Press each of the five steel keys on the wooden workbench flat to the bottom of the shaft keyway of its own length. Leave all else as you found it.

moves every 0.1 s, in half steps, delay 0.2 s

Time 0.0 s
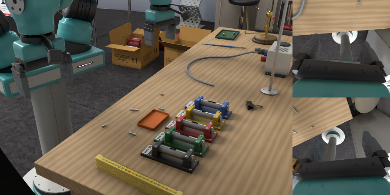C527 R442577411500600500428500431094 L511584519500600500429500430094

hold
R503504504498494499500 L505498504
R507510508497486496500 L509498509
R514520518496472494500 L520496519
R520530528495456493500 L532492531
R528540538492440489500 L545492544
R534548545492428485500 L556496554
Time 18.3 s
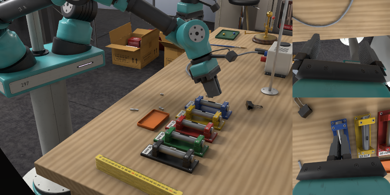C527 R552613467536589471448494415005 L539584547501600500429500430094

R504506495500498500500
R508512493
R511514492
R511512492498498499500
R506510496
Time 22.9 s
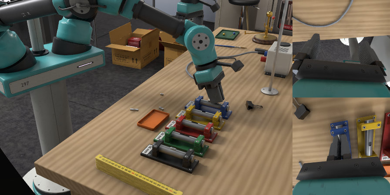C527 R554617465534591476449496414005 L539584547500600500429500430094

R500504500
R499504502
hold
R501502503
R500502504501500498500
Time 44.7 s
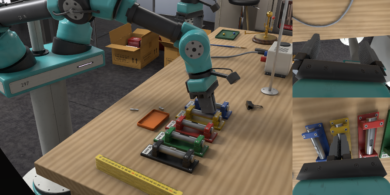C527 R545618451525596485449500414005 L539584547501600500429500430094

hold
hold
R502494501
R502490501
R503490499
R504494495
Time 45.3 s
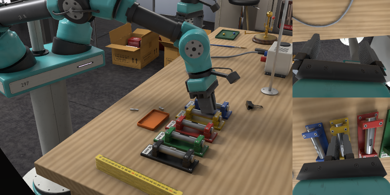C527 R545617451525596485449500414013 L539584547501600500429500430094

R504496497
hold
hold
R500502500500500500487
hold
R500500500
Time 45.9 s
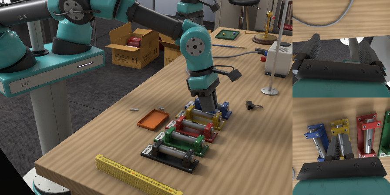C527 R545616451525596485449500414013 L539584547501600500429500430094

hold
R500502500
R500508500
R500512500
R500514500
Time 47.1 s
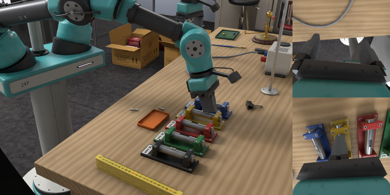C527 R545616451525596485449500414000 L539584547501600500429500430094

R469492518500508500500
R455490529501510498500
R439492539499514497500
R432496544498518499513
R423500549500518500500
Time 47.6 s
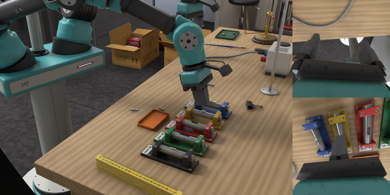C527 R539613455525596484445500417000 L539584547500600500429500430094

R416504553500520500500
R420506550500520500500
R430506544500516500500
R447504532502512501500
R468504520502508501500
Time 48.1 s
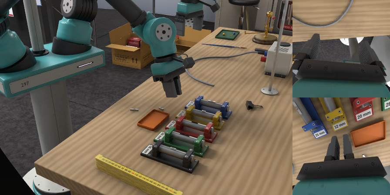C527 R518613468522595478431500428013 L539584547500600500429500430094

R487502509
R496500503
hold
hold
R502514496
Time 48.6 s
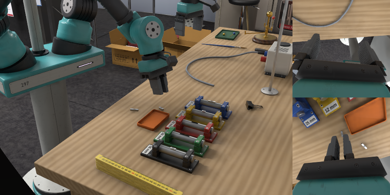C527 R510613473521595477426500432013 L539584547500600500429500430094

R504530495
R507544495
R505548494500498500500
R503544495
R503528499
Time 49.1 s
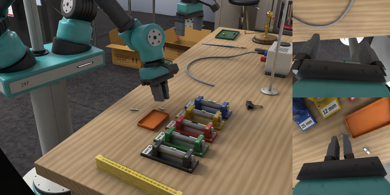C527 R511621472521595478427500432013 L539584547501600500429500430094

R502520501
R500512500
R498506499
hold
hold
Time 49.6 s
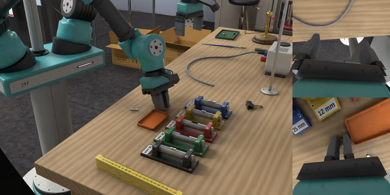C527 R511627472521595478427500432013 L539584547501600500429500430094

R502500496
R505496494
R510494489
R511498487
hold
hold
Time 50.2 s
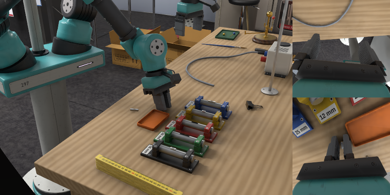C527 R513626470521595478427500432013 L539584547501600500429500430094

hold
R501500498498500499487
hold
R500500500
hold
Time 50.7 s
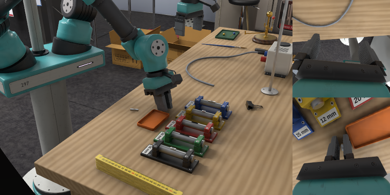C527 R513626469521595477427500432005 L539584547501600500429500430094

hold
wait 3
R503492495500498500500
R508484488
R515472478498494499500
R520462468496492498500
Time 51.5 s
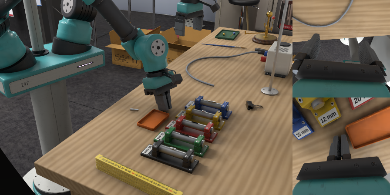C527 R513625469521595477427500431005 L539584547501600500429500430094

R527458453494488499500
R538460441492486498500
R546470429490482497500
R549482422490480497500
R548492424491480496500
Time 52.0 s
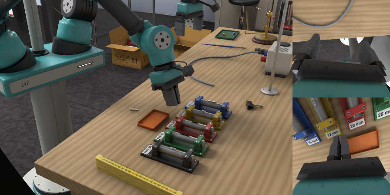C527 R520616458525594476434498425005 L539584547501600500429500430094

R546498429491482496500
R534500450493488496500
R519500469496492498500
R510498485
hold
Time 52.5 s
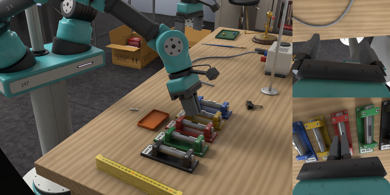C527 R532613440532591473447493415005 L539584547501600500429500430094

R500500500
hold
R501500498
R506504496
R512510493
R516512490501498498500
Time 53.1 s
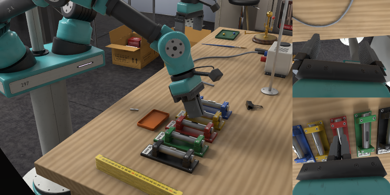C527 R533613437532591473449493414005 L539584547501600500429500430094

R515512492
R509508495
R503506499
R500506500
hold
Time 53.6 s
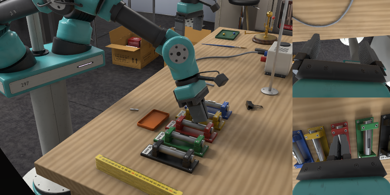C527 R537616435533591474450494414005 L539584547501600500429500430094

R501502503
hold
R501502503
R501502503
R498500504501500498500
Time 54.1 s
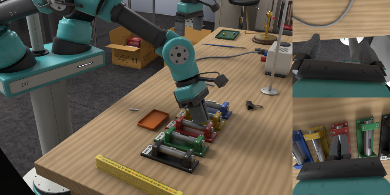C527 R537617436533591474450494414005 L539584547501600500429500430094

R496500505504500497500
R496502503507500499500
R497502501505500503500
R498504499509500509500
R500504500512500512500
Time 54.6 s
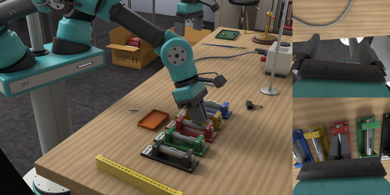C527 R536617436534591476450497414005 L539584547501600500429500430094

R501506498512502512500
R500506500510502512500
R500506500
R500506500502500501500
hold
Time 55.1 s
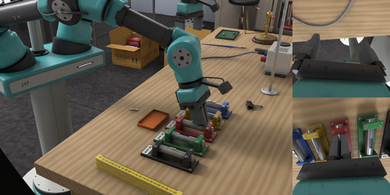C527 R536618436525596485449500414005 L539584547501600500429500430094

hold
R500504500
R500500500500500500510
R498500499500500500508
hold
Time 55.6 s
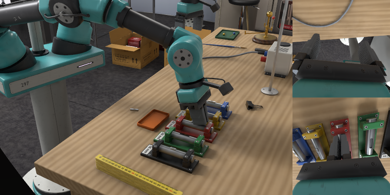C527 R536618436525596486449500414005 L539584547501600500429500430094

hold
hold
R500494500
R503490499
R505490498
R506494496
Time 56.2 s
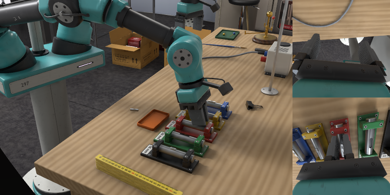C527 R536617436525596486449500414013 L539584547501600500429500430094

R504496497
hold
hold
R500500500500500500487
hold
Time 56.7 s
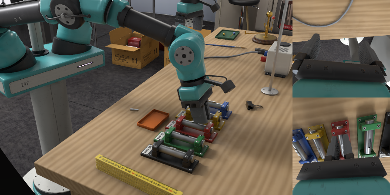C527 R537616435525596486449500414013 L539584547501600500429500430094

hold
hold
hold
R500504500
R500510500
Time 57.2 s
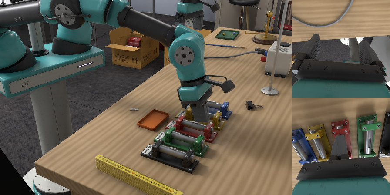C527 R537616435525596486449500414000 L539584547501600500429500430094

R500514500
R500512500
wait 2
R500494500
R499478502
R493476505500498500500
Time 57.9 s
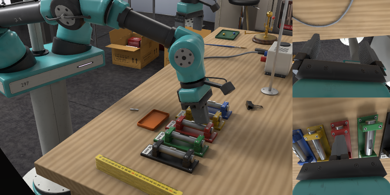C527 R537617435525596486449500414000 L539584547501600500429500430094

R483488512500496500500
R466494524500494500500
R451492536500490500500
R437492547500486500500
R426494555500486500518
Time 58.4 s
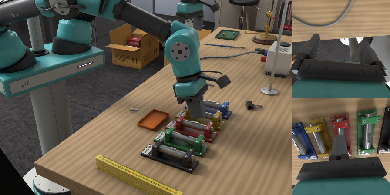C527 R533614438525596487452500412000 L539584547500600500429500430094

R416496562502484501500
R409502567502482501500
R403504571501480503500
R403506571501480503500
R413506564500482500500
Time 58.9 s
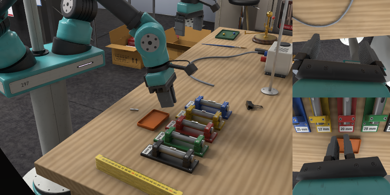C527 R512612454527596490465500406018 L539584547500600500429500430094

R424506556500486500500
R444506542501490503500
R464504527501492503500
R483504512
hold
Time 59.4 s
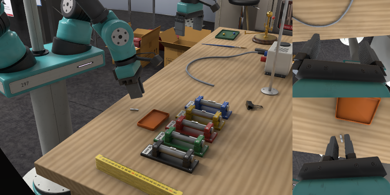C527 R490613470527596494479500402018 L539584547500600500429500430094

R500500500
hold
R500502500
R505512498
R512524497500498500500
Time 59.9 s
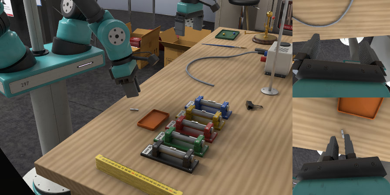C527 R488614472527596495481500402018 L539584547501600500429500430094

R519538494
R523548494500498500500
R518544495
R508532497500498500500
R503522499
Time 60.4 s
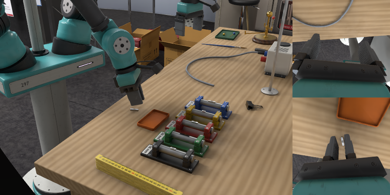C527 R492622470527596495482500402018 L539584547501600500429500430094

R502514501
R500508500
hold
hold
R501500498
